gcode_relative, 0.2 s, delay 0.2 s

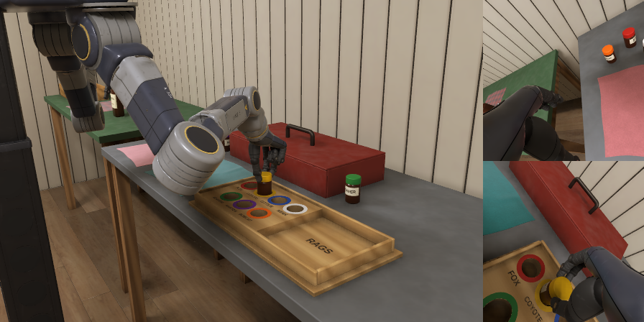R 442 -197 81, -1 0 -100, 91 42 -1, 29, tips 16 26 124, 24 70 125, 6 71 125, -10 42 56, -22 42 51. L 333 558 208, 0 0 -100, -92 -39 0, 96, tips 15 12 123, 21 -106 124, 4 -106 125, -13 -107 122, -28 -104 102. Base. Camera -177 -1068 474, 51 80 -32, 84 -55 -4

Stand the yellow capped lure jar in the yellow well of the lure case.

T1 G91 G1 X-0.4 Y-0.2 Z-0.5 A0.0 B0.0 C0.0 S14.2
T1 M100 (thumb) -1.8 -13.3 5.6
T1 M100 (index) 1.5 7.3 2.0
T1 M100 (middle) -0.1 7.9 3.4
T1 M100 (ring) 0.4 1.1 -0.7
